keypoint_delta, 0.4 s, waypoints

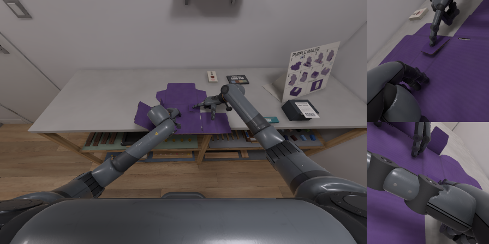R 155 608 507, -4 100 1, -93 -4 37, 69, tips 125 4 34, 33 139 101, 6 40 64, -13 37 59. L -51 589 411, 0 100 3, -34 3 -94, 96, tips 18 9 122, 29 -106 123, 6 -106 125, -18 -107 121. Base. Head 0 55. Camera 1406, 0 82 57, 100 0 0

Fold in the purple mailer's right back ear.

R557451470470509509469482522t500500500i501503496m500500500r500500500 L500503500500500500500499500t500499500i500500500m500500500r500500500 B500500500
